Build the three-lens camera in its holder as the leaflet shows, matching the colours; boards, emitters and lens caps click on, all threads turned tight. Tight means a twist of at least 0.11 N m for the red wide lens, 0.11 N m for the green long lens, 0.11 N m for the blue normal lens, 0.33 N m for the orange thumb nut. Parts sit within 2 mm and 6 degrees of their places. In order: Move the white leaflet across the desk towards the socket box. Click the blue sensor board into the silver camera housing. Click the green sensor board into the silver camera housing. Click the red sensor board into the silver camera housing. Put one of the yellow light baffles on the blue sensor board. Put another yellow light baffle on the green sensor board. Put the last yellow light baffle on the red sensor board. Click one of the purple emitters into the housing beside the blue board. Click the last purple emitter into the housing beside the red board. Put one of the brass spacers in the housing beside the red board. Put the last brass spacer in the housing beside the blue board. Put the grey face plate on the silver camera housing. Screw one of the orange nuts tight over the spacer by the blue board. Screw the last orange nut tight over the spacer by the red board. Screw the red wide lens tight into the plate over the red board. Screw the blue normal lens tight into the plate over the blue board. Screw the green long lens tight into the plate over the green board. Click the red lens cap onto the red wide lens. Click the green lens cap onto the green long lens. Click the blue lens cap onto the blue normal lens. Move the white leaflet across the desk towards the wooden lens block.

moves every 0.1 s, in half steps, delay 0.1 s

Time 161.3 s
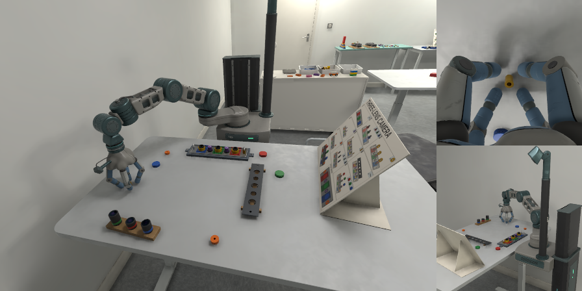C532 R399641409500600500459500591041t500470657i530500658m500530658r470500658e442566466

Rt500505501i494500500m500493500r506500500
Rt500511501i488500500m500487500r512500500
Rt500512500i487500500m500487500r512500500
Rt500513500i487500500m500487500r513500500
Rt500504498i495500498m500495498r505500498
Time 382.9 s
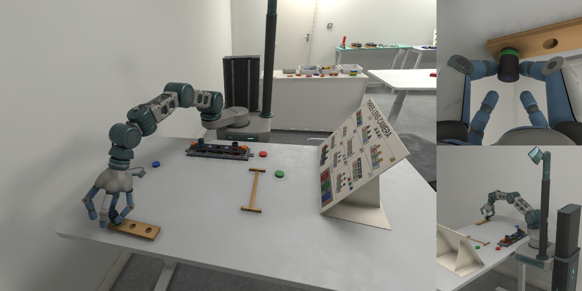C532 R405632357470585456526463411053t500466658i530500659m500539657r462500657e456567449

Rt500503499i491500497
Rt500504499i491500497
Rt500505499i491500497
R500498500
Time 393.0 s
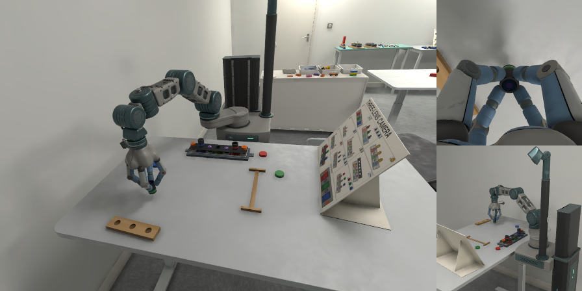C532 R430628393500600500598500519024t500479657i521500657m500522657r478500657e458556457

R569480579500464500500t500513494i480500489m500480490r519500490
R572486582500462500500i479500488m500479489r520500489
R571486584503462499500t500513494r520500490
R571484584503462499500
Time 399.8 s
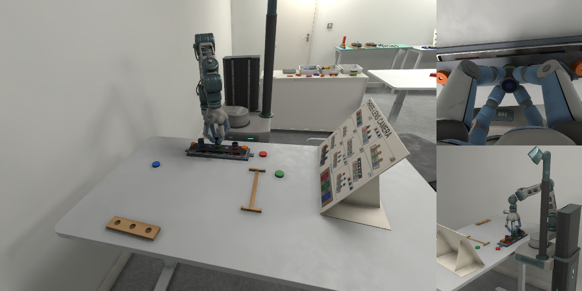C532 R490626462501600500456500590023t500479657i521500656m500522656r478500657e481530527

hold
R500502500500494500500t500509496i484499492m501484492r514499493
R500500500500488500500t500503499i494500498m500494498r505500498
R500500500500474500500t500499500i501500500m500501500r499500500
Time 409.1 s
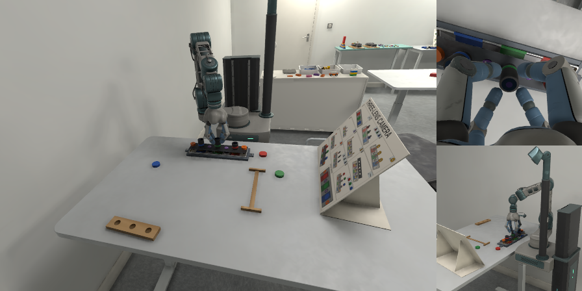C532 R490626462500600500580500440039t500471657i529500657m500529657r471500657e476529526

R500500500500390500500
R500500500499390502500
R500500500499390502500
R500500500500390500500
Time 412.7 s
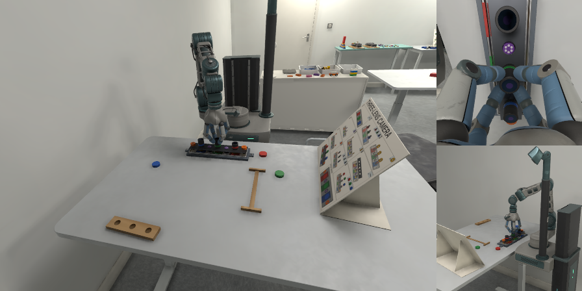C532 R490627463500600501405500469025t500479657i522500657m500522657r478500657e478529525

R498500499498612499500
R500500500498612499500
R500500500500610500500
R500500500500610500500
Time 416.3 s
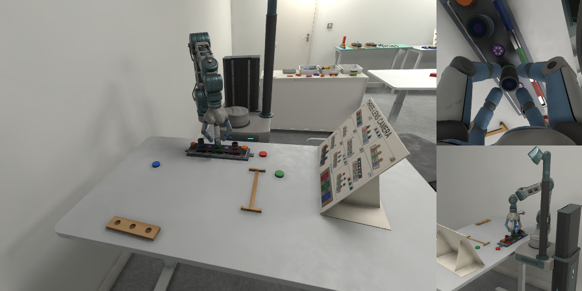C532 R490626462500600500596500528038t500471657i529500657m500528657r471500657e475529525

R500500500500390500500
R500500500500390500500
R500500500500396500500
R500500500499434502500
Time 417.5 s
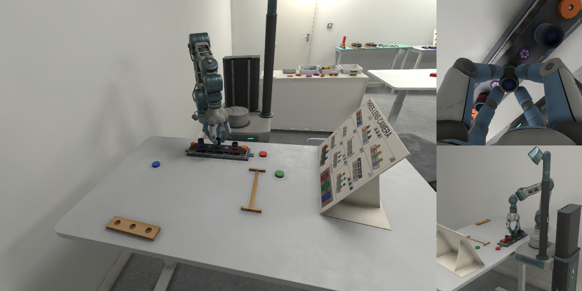C532 R490627463500600500536500593031t500475657i525500657m500525657r476500657e474529525

R500500500500596500500t500504500i496500500m500496500r501500500e509496499
R500502500500608500500t500501499i497500499m500498499r504500498
R501502503498610499500t500504498i491500496m500491496r510500495
R501502498501610498500t500508496i486500493m500486493r517500492
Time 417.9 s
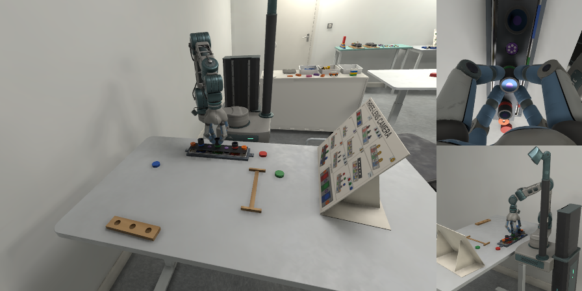C532 R490627463499600500585501552027t500477657i523500658m500523658r477500658e476529525

R500500500501610498500t500509496
R500500500500612500500t500508496
R500500500500612500500
R500500500500610500500
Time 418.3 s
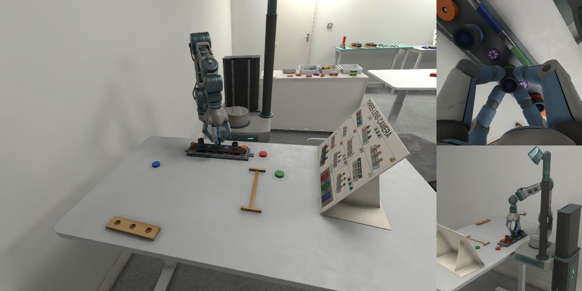C532 R490627462500600500596500473025t500478656i522500657m500522657r478500657e476529525

R500500500500610500500
R500500500500610500500
R500500500500610500500
R500500500500610500500
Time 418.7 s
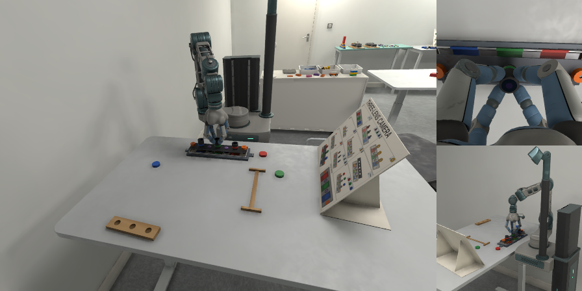C532 R490627462499600500546500411024t500478656i522500657m500522656r478500657e476529525

R500500500500612500500e509502504
R500500500498612499500
R500498500498610499500
R500500500501610498500
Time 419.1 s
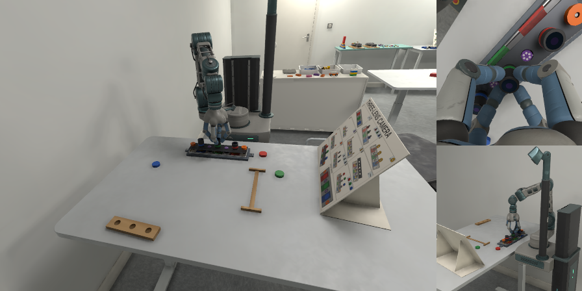C532 R490627463499600500466500406024t500478656i522500657m500522656r478500657e477529525

R500500500500610500500
R500498500500610500500
R500500500498610499500
R500500500498612499500e510502506
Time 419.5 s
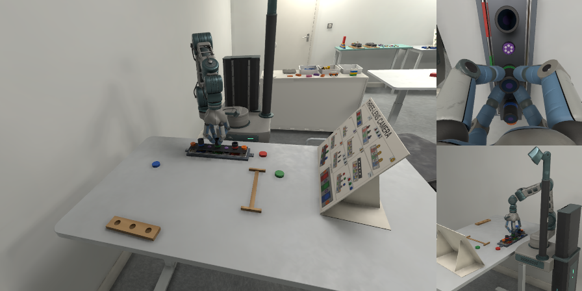C532 R490627463500600501408500460024t500478656i522500657m500522656r478500657e478529525

R500498500500612500500
R500500500500610500500
R500500500500610500500
R500498500498610499500
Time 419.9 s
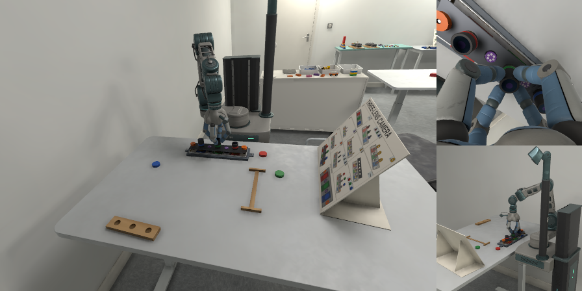C532 R490627462500600500413500549024t500478656i522500657m500522656r478500657e480530526

R500500500498604499500
R500500500500566500500
hold
hold
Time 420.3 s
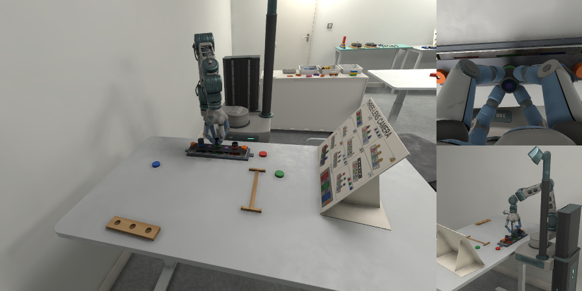C532 R490627463500600500454500589024t500478656i522500657m500522656r478500657e480530526

Rt500504499i491500496m499492497r510500496
Rt500503499i493500497m500494497r508500497
R500498500500496500500t500501500i498500499m500498499r503500499
R500498500500490500500t500499500i501500500m500501500r499500500
R500498500500476500500t500497500i503500500m500503500r497500500
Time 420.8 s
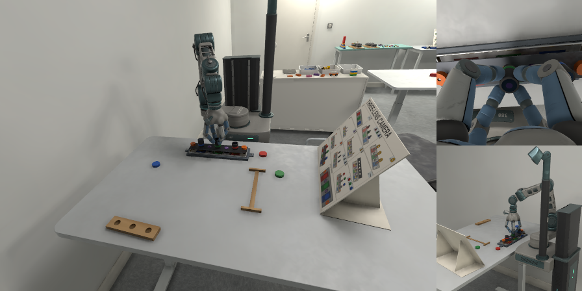C532 R490627463500600500455500589026t500478657i522500657m500523657r478500657e480530526

R500496500500458500500t500495500i505500500m500505500r495500500
R500498500500430500500e502500501
R500500500500406500500i504500500r495500500
R500500500500396500500t500498500m500502500
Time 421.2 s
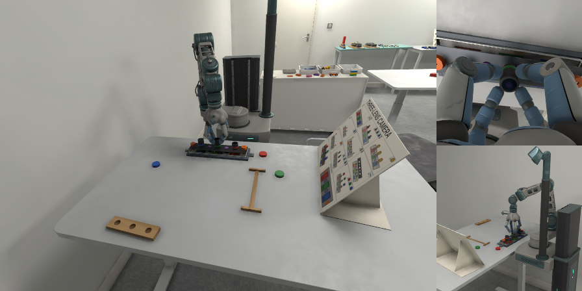C532 R490626462500600500429500570035t500473657i527500657m500527657r473500658e480530527

R498500499500394500500i502500500m500502500
R500500500500394500500
R502500501500394500500t500499501
R500500500500394500500
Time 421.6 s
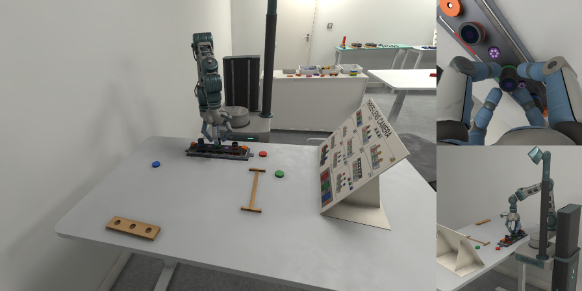C532 R490626463500600500400500500039t500471657i529500657m500529657r470500658e479529526

R500500500500394500500
R500500500500394500500
R500500500501394503500
R501500498501394503500
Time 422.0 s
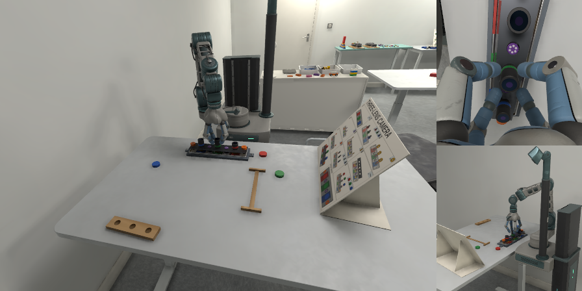C532 R490626463501600500430500429040t500470658i530500657m500529657r470500658e477529526

R500500500500396500500
R500500500500396500500
R500500500500394500500
R500500500502394501500
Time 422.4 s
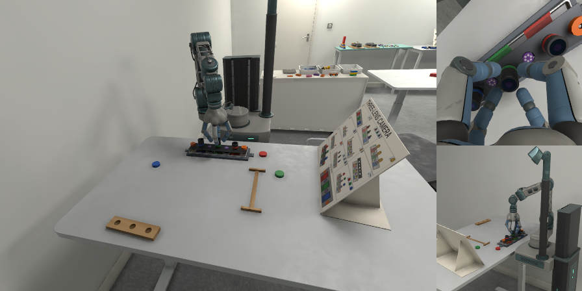C532 R490626463500600500500500400040t500470658i530500657m500529657r470500658e476528525

R500500500502394501500
R500500500499394502500
R500500500499394502500
R500500500500394500500
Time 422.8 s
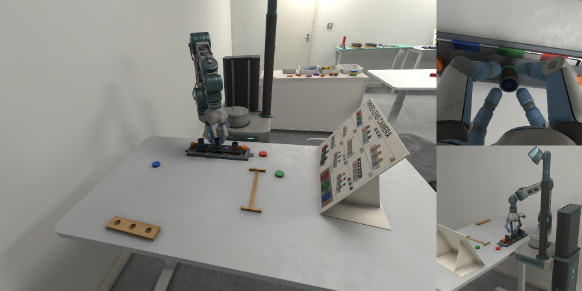C532 R490627462500600500578500437040t500470658i530500657m500530657r470500658e475529525

R500500500500394500500
R500500500500394500500
R500500500500394500500
R500500500499396502500
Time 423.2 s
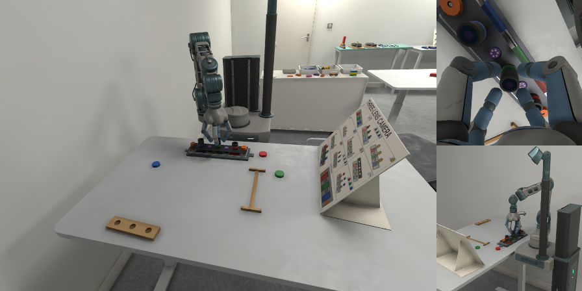C532 R490627462500600500600500501040t500470658i530500657m500530657r470500658e475529525

R500498500499396502500
R500498500500394500500
R500500500500400500500
R500502500500438500500
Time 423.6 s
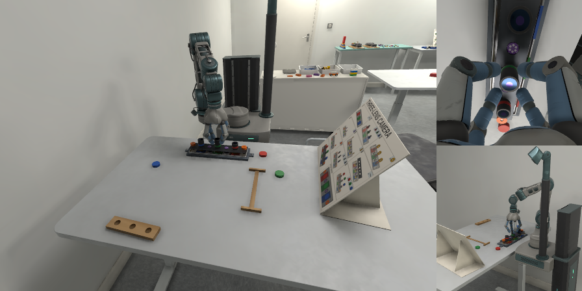C532 R490626462500600500570500571040t500470658i530500657m500530657r470500658e475529525

R500500500500478500500
hold
hold
R500500500499504502500t500506500i495500500m500495501r505500500
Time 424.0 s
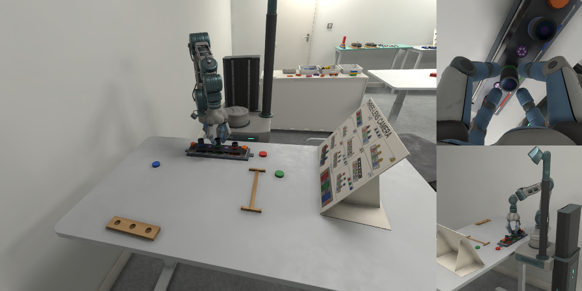C532 R490626462501600500548500588040t500470658i530500657m500530657r470500658e475529525

R500502500499510502500i490500500m500491501
R500502500500526500500t500506499i496500500m500496500r505500499
R500502500500544500500t500505500i495500500m500494500r505500500
R500502500500572500500t500504500i497500500r505500500
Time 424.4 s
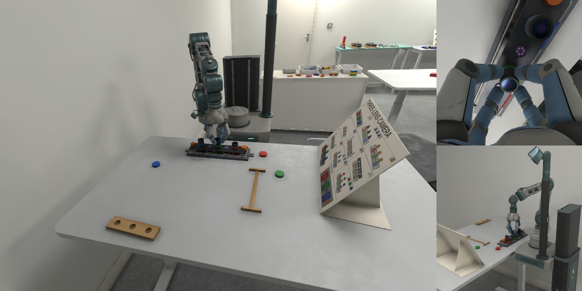C532 R490627463500600500559500581028t500476657i524500657m500524658r475500657e475529525

R500502500500598500500t500501500i499500500m500499500r502500500e509498499
R500502500500610500500t500504497i494500497m500493496r505500497
R502502501500612500500t500508496i487500494m500486493r511500494
R501502498501610498500t500511495i484500492m500482491r516500492
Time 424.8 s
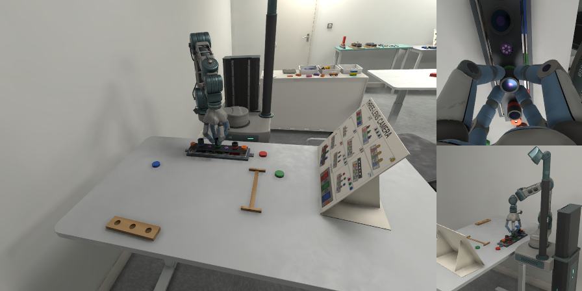C532 R490627463499600499595501532026t500478658i523500658m500523658r477500658e476529525

R500500500499610497500
R500500500498612499500
R501500498500612500500
R501498498500612500500
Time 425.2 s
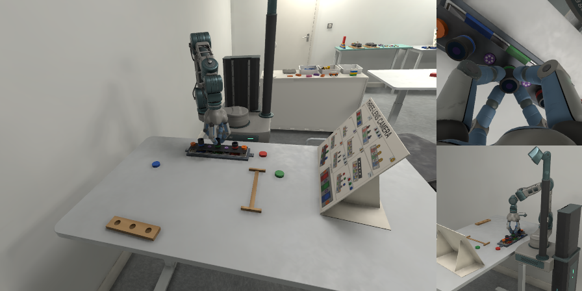C532 R490627463500600500588500452024t500479657i521500657m500522657r478500657e476529525

R501498498500612500500
R501500498500612500500
R500500500498612499500
R498498499498610499500e508502506
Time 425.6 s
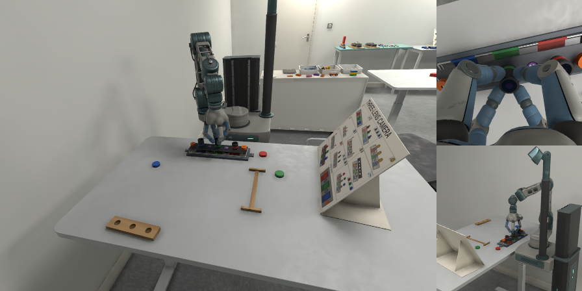C532 R490627463499600501524501403024t500479657i521500657m500522657r478500657e476529525

R498500499500610500500
R500500500500612500500
R500500500498612499500
R500498500498612499500
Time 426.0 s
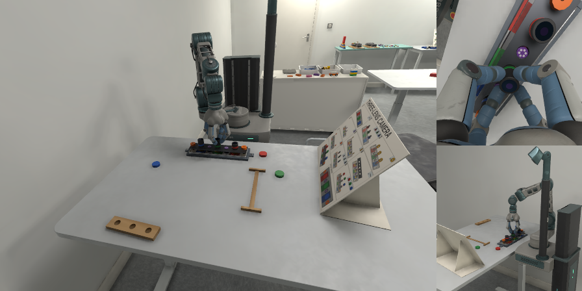C532 R490627462499600501437500423024t500479657i521500657m500522657r478500657e478529525

R500498500500612500500
R500500500500612500500
R500500500498612499500e510502506
R499500502498612499500
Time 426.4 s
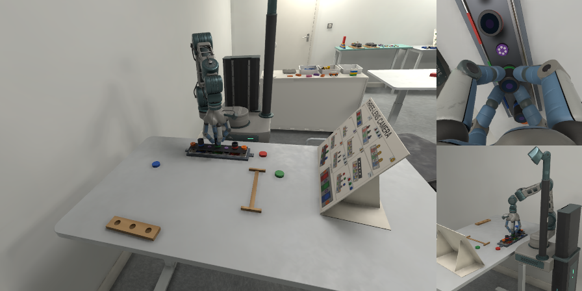C532 R490627462500600501401500484024t500479657i521500657m500522657r478500657e478529525

R499498502500606500500
R500500500500568500500
R500500500500526500500
hold
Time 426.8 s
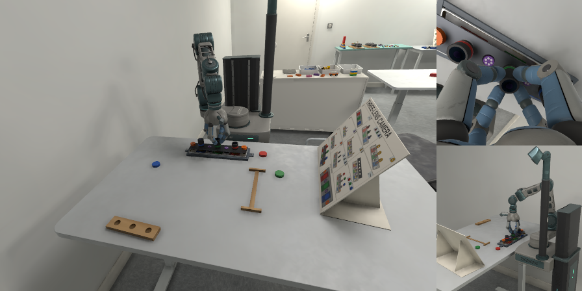C532 R490627462500600500413500550024t500479657i521500657m500522657r478500657e479529526

hold
R500498500t500507497i489500495m500487494r511500495
Rt500502499i496500498m500496498r504500498
R500496500t500499500i501500500m500501500r499500500
R500492500t500497500i503500500m500503500r497500500
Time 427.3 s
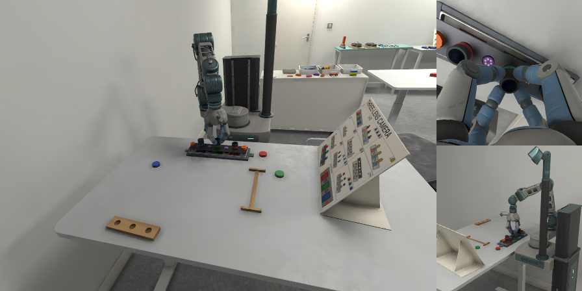C532 R490627462500600500414500551026t500478657i522500657m500523657r477500657e479529526

R500480500t500495500i505500500m500505500r495500500
R504464500500498500500t500488500i512500500m500512500r488500500
R526456496500482500500t500490500i510500500m500509500r491500500
R553456492500462500500
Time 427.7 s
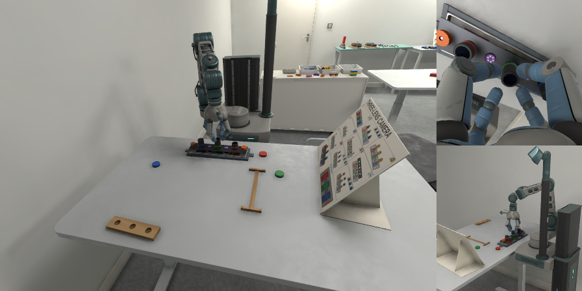C532 R491622462500600500413500550043t500469657i530500657m500531658r469500657e479529528

R580470486500442500500i502500500
R594488483502430501500
R601508481502424501500
R601522481501424498500e513502427
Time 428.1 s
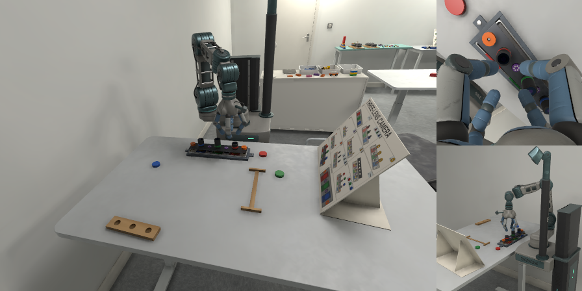C532 R508616459500600500400500508050t500465657i534500657m500534658r466500657e479529523

R598534484501428498500
R592542482500432500500
R584544485500438500500
R574544488499444497500
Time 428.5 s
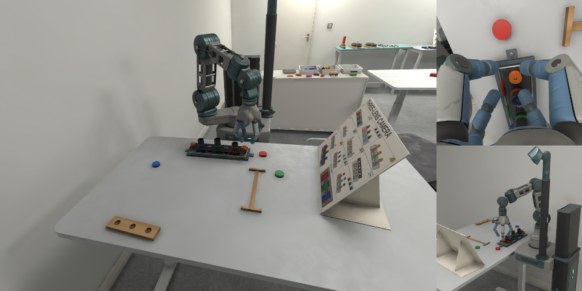C532 R529624456499600501410499456050t500465657i534500657m500534658r466500657e485530507

R559538488499454497500
R547530491499466497500
R531520493499478497500
R519510497500486500500
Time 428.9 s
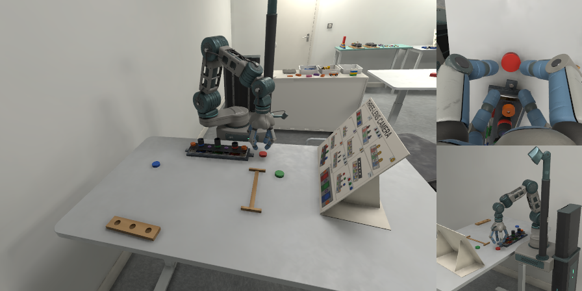C532 R541632454500600501428500430050t500465657i534500657m500534658r466500657e494532497

R507504499
R503502499
hold
hold
R503514499
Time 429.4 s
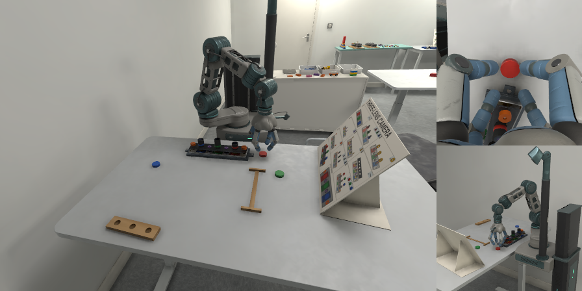C532 R543633453500600501431500427050t500465657i534500657m500534658r466500657e496533495

R503530497
R503540497
R503540499
R502530501
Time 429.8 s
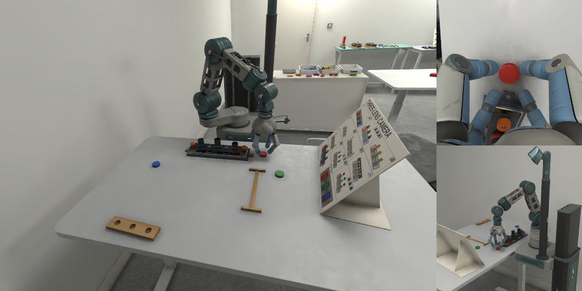C532 R543638453499600501431500428050t500465657i534500657m500534658r466500657e498534493

R500518500
R500510500
hold
hold
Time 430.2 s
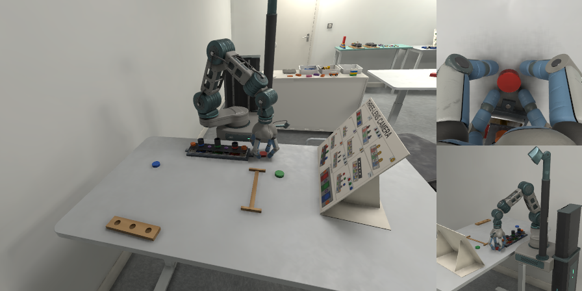C532 R543643453500600500431500428050t500465657i534500657m500534657r466500657e500535491

Rt500511500i490500500m500489500r511500500
Rt500504499i493500498m500492498r507500498
Rt500510496i484500494m500483493r516500494
Rt500514494i477500490m500477489r522500490
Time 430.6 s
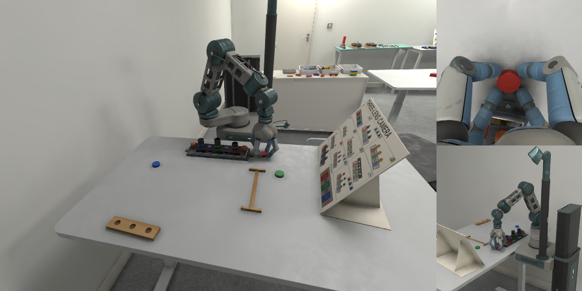C532 R544643453500600500431500428037t500472657i528500657m500528657r472500657e500535491

R500490500i480500491m500480491
R500472500i481500492
R490454502500486500500
R472442504500462500500
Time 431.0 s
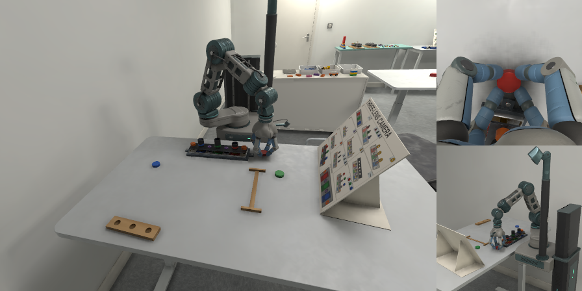C532 R544640453500600500431500428031t500474656i525500655m500524655r475500655e499534492

R454438507500440500500i481500491
R442440508500422500500
R437450511502412501500
R435460510501410503500
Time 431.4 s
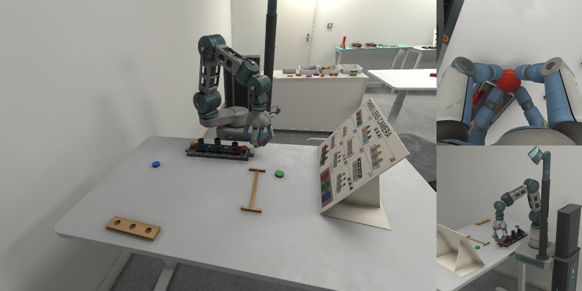C532 R535628454501600500466500406031t500474656i525500656m500524655r475500656e489530500

R433470509501410503500
R435480510501410503500
R438486509499414502500
R440488508499420502500
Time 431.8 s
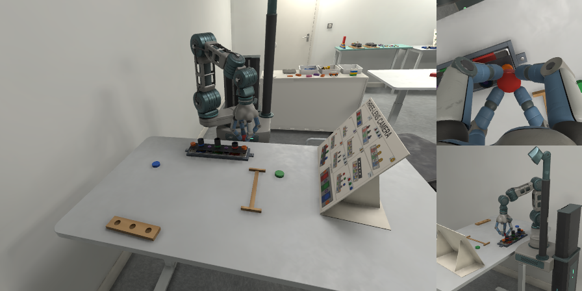C532 R520620456500600500539500408031t500474656i525500656m500524655r475500656e478529511

R452500506501436503500
R472522504502460501500
R488534502502480501500
R496528500
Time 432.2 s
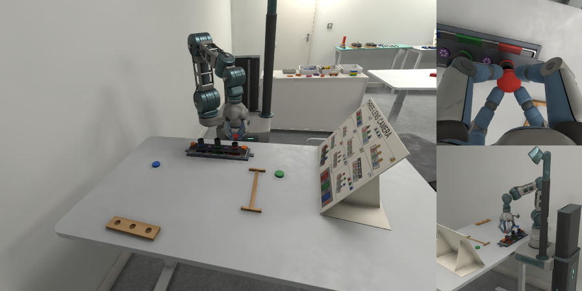C532 R511621457500600500571500429031t500474656i525500656m500524655r475500655e476529514

R497516501
hold
hold
hold
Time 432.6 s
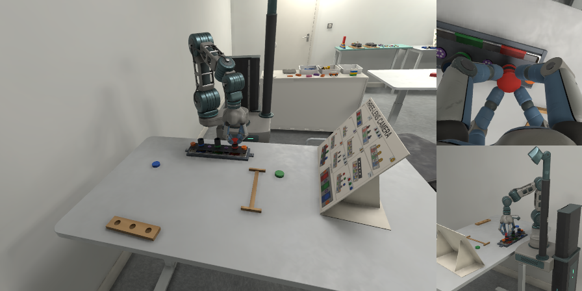C532 R511625458500600500573500431031t500474656i525500656m500524655r475500655e477529513

R501504498
R501506498500502500500
R501508498500514500500
R500508500498528499500
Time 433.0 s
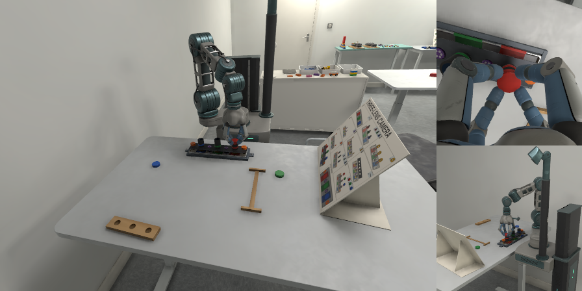C532 R511626457500600500572500430031t500474656i525500656m500524655r475500655e478529512

R498506499500534500500
R498504499500536500500
R500504500500536500500
R500504500500534500500e507502503
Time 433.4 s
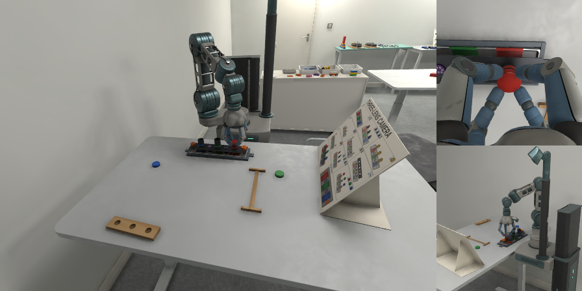C532 R511628457500600500552500414031t500474656i525500656m500524655r475500656e478529512

R500502500500534500500
R500500500500532500500
R501500498500520500500
R500500500
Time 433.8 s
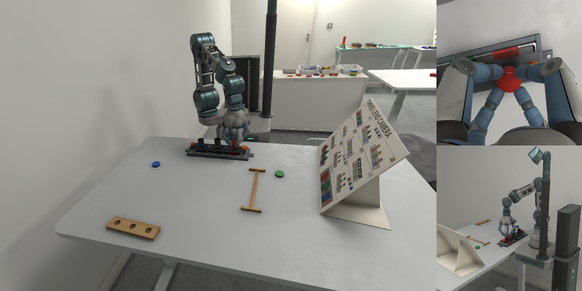C532 R511628457500600501530501405031t500474656i525500656m500524655r475500656e479529512

hold
hold
R500508500
R500514500
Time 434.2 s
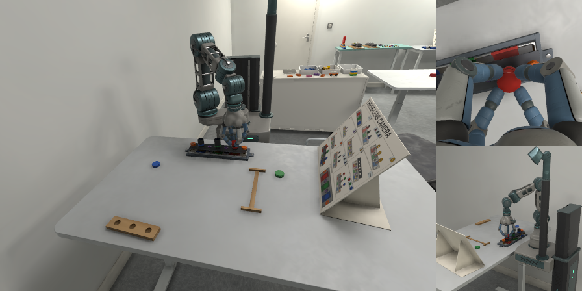C532 R511628457500600500529500404031t500474656i525500656m500524655r475500656e479529512

R500518500
R500522500500500500500
R498522499
R498518499
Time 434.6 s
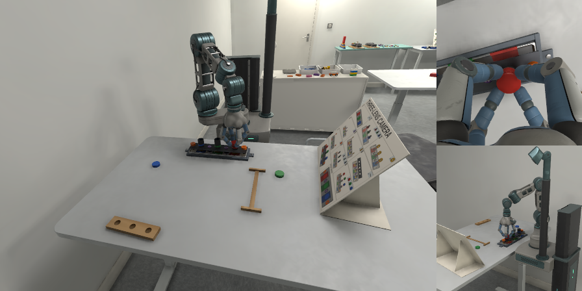C532 R511629457500600500529500404030t500474656i525500655m500524655r475500655e479529512

R498508499
R499500502
R499494502
R500492500
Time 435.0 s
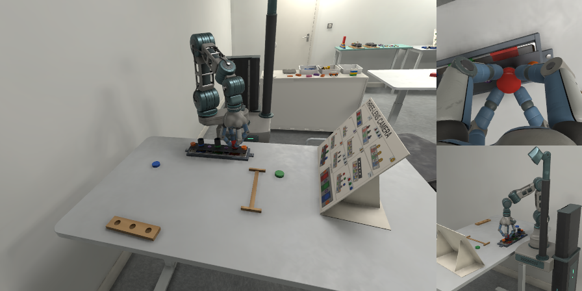C532 R511629457500600500529500404031t500474656i525500656m500524655r475500656e479529512

R500492500
hold
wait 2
R500498500t500507498i489500496m500490496r511500496
R500500500t500501500i499500500m500499500r501500500
